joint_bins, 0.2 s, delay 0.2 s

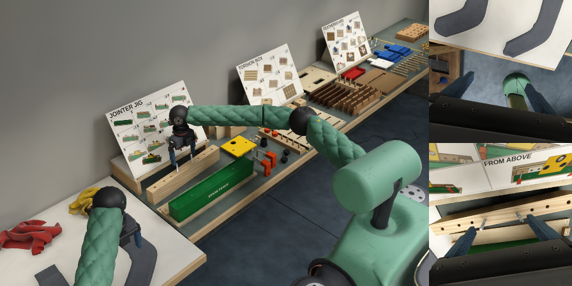R joints 92 23 -91 65 92 -90 38, 987 -108 130, 0 0 -100, 8 -100 0, 110. L joints 102 78 -85 121 101 -103 45, 599 450 273, 0 0 -100, 0 -100 0, 110. Torso joints 632. Base. Camera -220 821 1264, 60 -56 -58, -69 -72 -3

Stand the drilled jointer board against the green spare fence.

125 128 128 128 126 130 128 255 128 128 128 128 128 128 128 255 128 128 128 128
